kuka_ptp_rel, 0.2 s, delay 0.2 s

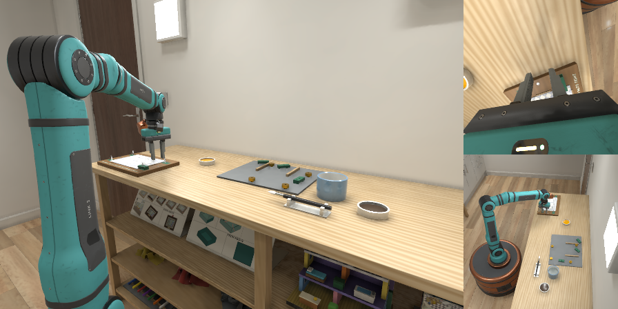R joints -50 -1 105 0 76 -44, 436 443 918, -1 0 -100, -100 -6 1, 32. Base. Camera 36 -621 1180, 58 78 -23, 80 -60 -2

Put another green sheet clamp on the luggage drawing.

PTP_REL {A1 4.75, A2 -0.07, A3 -0.01, A4 -0.01, A5 0.56, A6 2.28}
